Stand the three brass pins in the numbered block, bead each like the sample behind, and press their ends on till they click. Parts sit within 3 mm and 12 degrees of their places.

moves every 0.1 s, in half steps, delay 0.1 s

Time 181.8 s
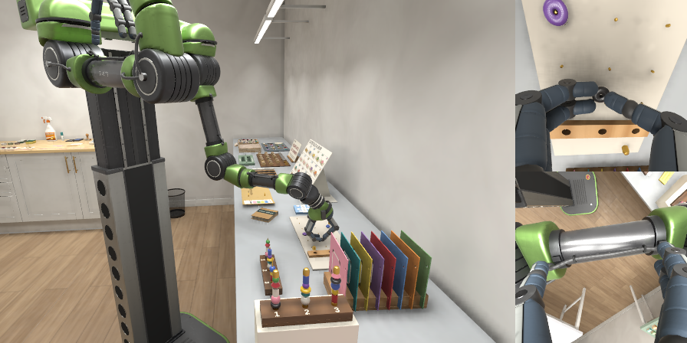C516 R416471433500600500579500438126t500425646i512574647m488574647e453496405 L558637493509600500599491507007t500512630i512488630m488487631e461578537

L426428414
L419434408
L417438404
L416446402
L414452401
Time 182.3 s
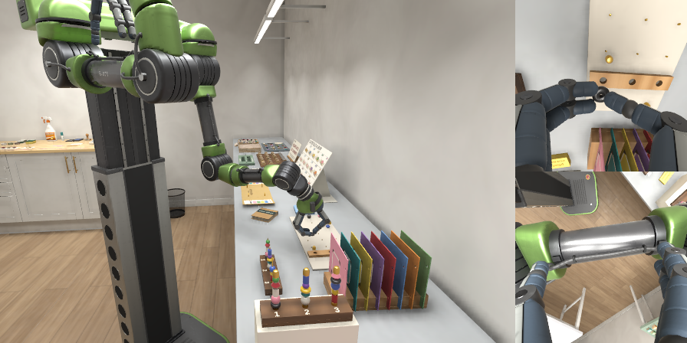C516 R415471433500600500579500438126t500425646i512574647m488574647e453496405 L544624477509600501599491507007t500512630i512488630m488488631e459578534

L413460399
L413464397
L410474397499502501500
L410480394
L409492395
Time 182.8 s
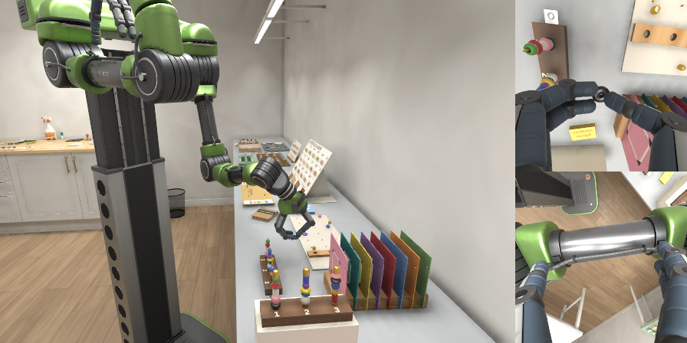C516 R415471433500600500579500438126t500425646i512574647m488574647e453496405 L525615452509600501599491507007t500512630i512488630m488488631e459576523

L414498401
L430508420
L449512443500500500500i500500501
L472512469
L487506488
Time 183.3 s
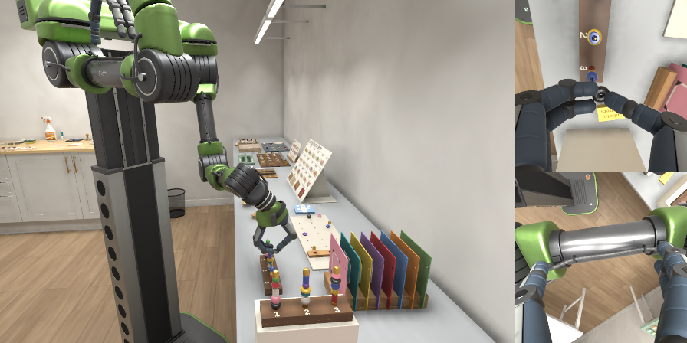C516 R415472433500600500579500438126t500425646i512574647m488574647e453496405 L510616434509600501599491507007t500512630i512488631m488488631e458572513

hold
hold
hold
hold
L500500508510500498500i500502499
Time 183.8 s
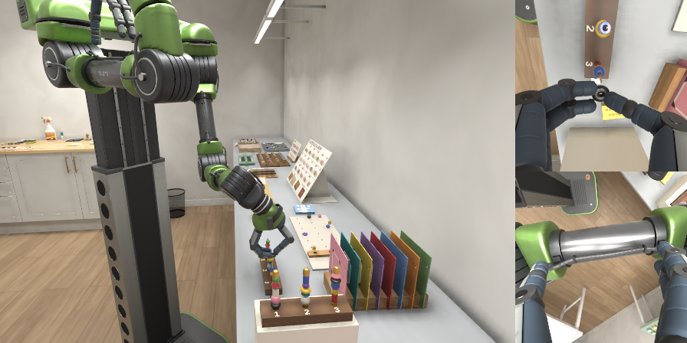C516 R415471433500600500579500438126t500425646i512574647m488574647e453496405 L509617433509600501599491507007t500512630i512487631m488488631e458572513

L501502514517500496500
L499506513
L500510508508500497500
L499514504
L500514503
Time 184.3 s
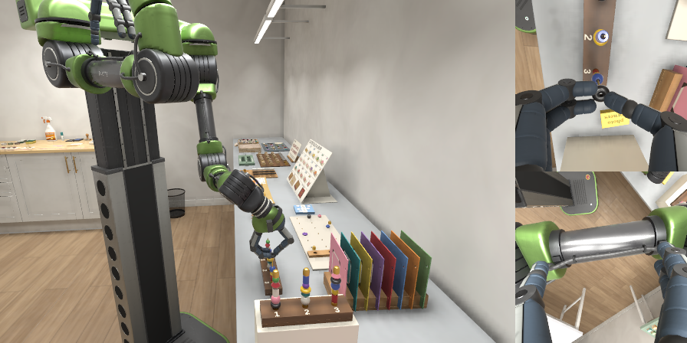C516 R415472433500600500579500438126t500425646i512574647m488574647e453496405 L509618435511599508599489506007t500512630i512488631m488488631e458572511

L497516503
L499518504
L499526501
L499532501
L499530501
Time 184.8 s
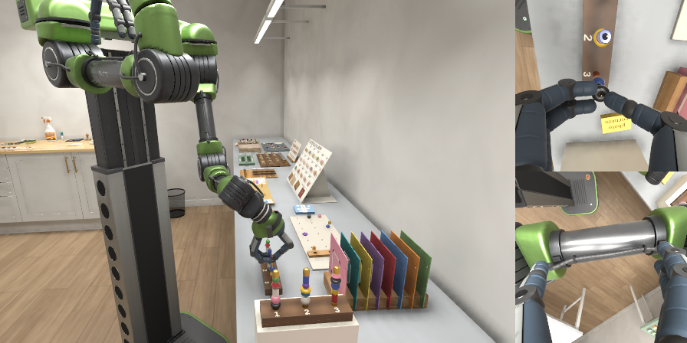C516 R415471433500600500579500438126t500425646i512574647m488574647e453496405 L509623435511599509599488506007t500512630i512488631m488488631e458572511

L500520503t500498499m500502499
L500510503t500499500i500501500m500501500
Lt500501500i500499500m500499500
Lt500502500i500497500m500497500
Lt500504500i500496500m500496500
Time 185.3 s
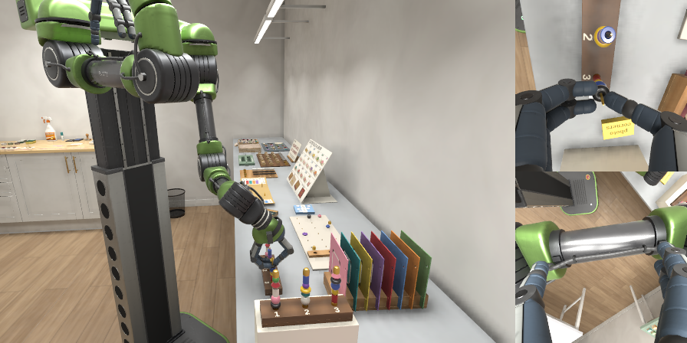C516 R415471433500600500579500438126t500425646i512574647m488574647e453496405 L509626435511599509599488506008t500512630i512487631m488488631e458572511

Lt500510500i500490500m500490500
Lt500510500i500492500m500492500
hold
Li500498499
hold
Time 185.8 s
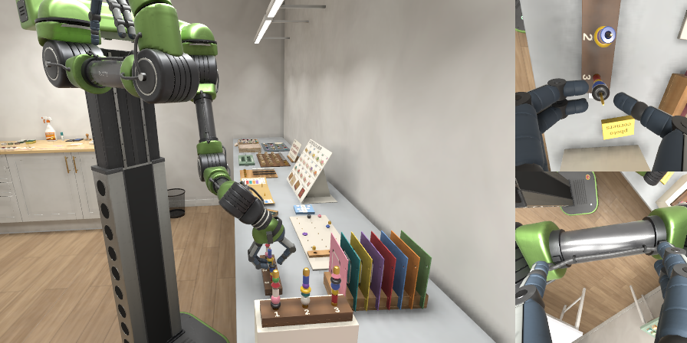C516 R415472433500600500579500438126t500425646i512574647m488574647e453496405 L509626435511599509599488506028t500523630i512478631m488478631e458572511

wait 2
L499472501
L502446507500498500500t500496500i500503500m500503500
L516434536499494501500t500492496i500505498m500506497
L535442572499488501500t500497500i500503500m500503500
L553462605497482503500t500491495i500507497m500507497
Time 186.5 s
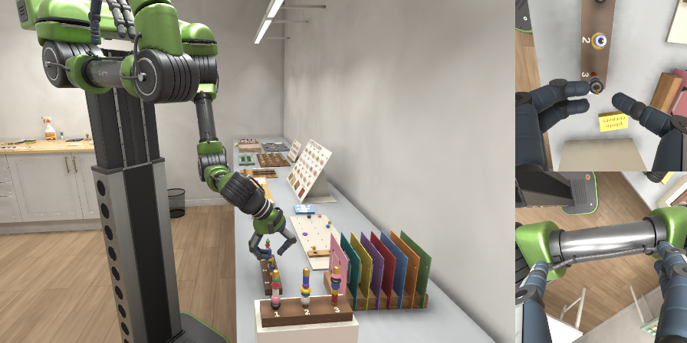C516 R415472433500600500579500438126t500425646i512574647m488574647e453496405 L512617439510599508599489509020t500518628i512481630m488482630e458573514

L563480622497480503500t500502502i500500501m500500501
L567494628497476503500m500499501
L567500631497476503500
L566504630497474503500t500502501
L566506630497472503500
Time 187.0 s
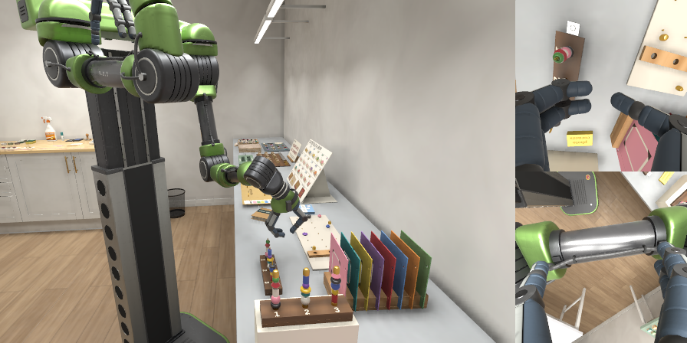C516 R416471433500600500579500438126t500425646i512574647m488574647e453496405 L524615463507600507597492524021t500520630i512482630m488482631e458576526

L566510627499470501500
L567514628499470501500
L567518628499470501500
L564520629499470501500
L564522629497470500500
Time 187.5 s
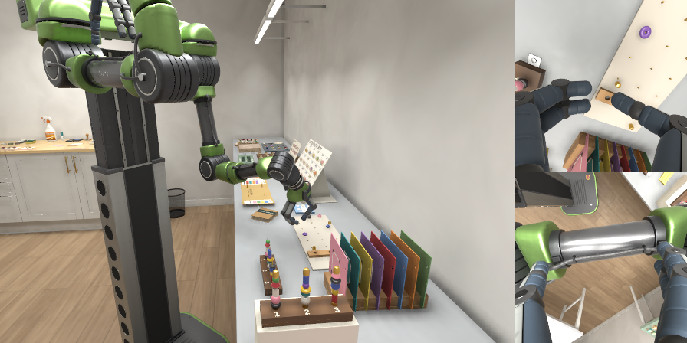C516 R416471433500600500579500438126t500425646i512574647m488574647e453496405 L539619493503600506589495546021t500520630i512482630m488482631e457578537

L564524629497470500500
L566526627497470500500
L564528626497470500500
L564528626497472500500
L564530626497472500500
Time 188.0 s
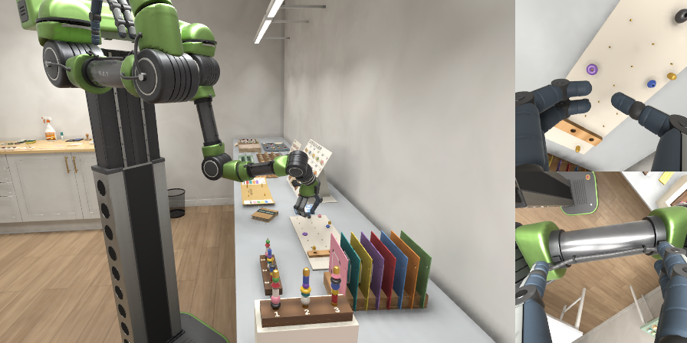C516 R416471433500600500579500438126t500425646i512574647m488574647e453496405 L551624517501600504578497563021t500520630i512482630m488482631e459579540

L564530626497472500500
L564532626497474500500
L564532626496476499500
L560532619499478499500
L546534595499482499500
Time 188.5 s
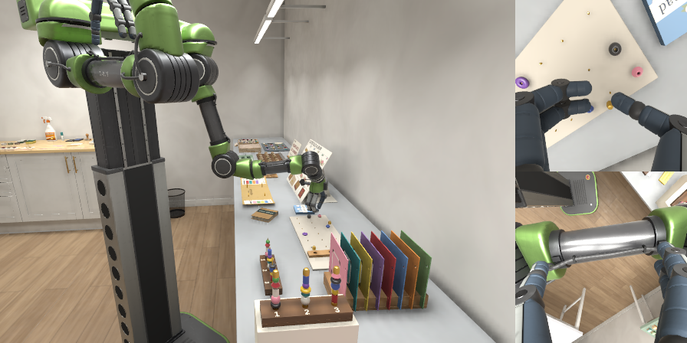C516 R416471433500600500579500438126t500425646i512574647m488574647e453496405 L566632546499600500563500577021t500520630i512482630m488482631e469577544

L531536564
L514526532
L505514513501498499500
hold
hold
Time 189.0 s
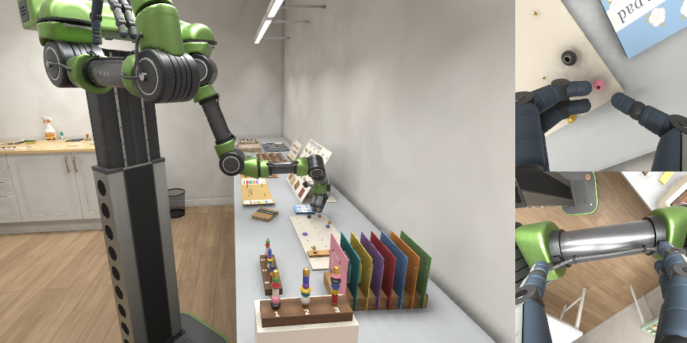C516 R416471433500600500579500438126t500425646i512574647m488574647e453496405 L570637555500600500559500581021t500520630i512482630m488482631e474575545

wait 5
L496496499
hold
hold
hold
L499510499
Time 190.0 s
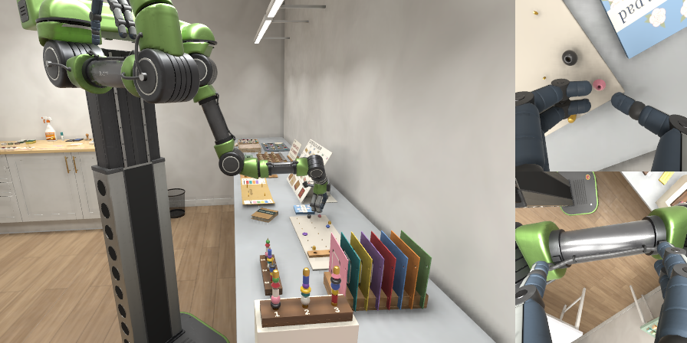C516 R416471433500600500579500438126t500425646i512574647m488574647e453496405 L570637554500600500559500581021t500520630i512482630m488482631e473575545

L499522499
L499530499
L497532500
L499524501499500499500
L497516500
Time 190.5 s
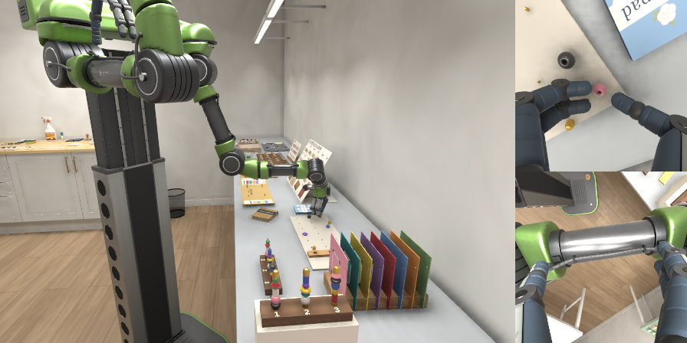C516 R416471433500600500579500438126t500425646i512574647m488574647e453496405 L570641554500600500559500581021t500520630i512482630m488482631e474575545

hold
L497502500
hold
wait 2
Lt500495500i500505500m500505500
hold
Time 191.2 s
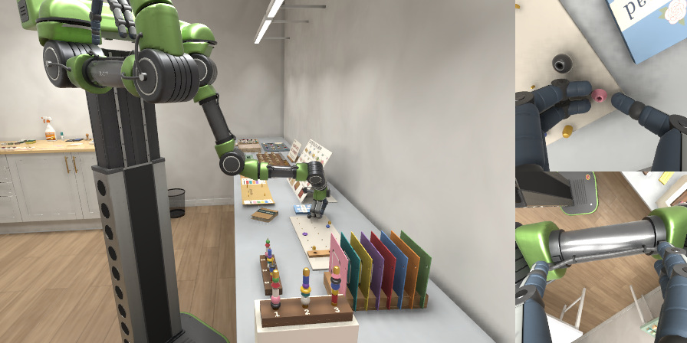C516 R416471433500600500579500438126t500425646i512574647m488574647e453496405 L570644554500600500559500581021t500520630i512482630m488482631e474575545

Lt500495500i500505500m500505500
Lt500495500i500505500m500505500
Lt500495500i500505500m500505500
Lt500495500i500505500m500505500
Lt500495500i500505500m500505500
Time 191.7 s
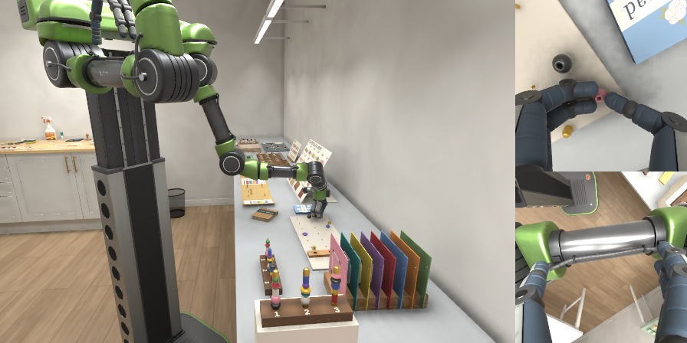C516 R416471433500600500579500438126t500425646i512574647m488574647e453496405 L570644554500600500559500581005t500511630i512489631m488489631e474575545

Lt500499499i500501499m500501499
Lt500498498i500501498m500502498
hold
hold
Lt500499499
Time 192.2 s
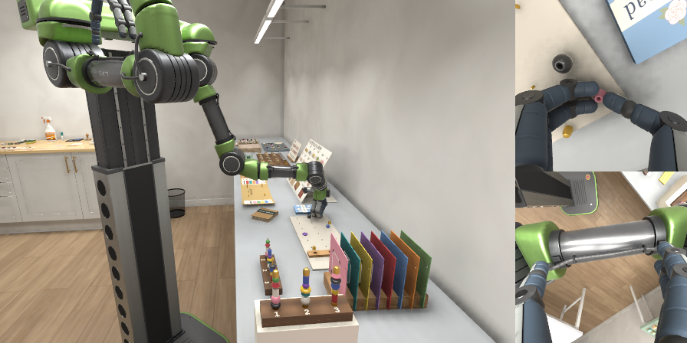C516 R416471433500600500579500438126t500425646i512574647m488574647e453496405 L570644554500600500559500581004t500511629i512489631m488489631e474575545

hold
hold
L499476499
L494458492
L478446461500506500500
L458450427500512500500
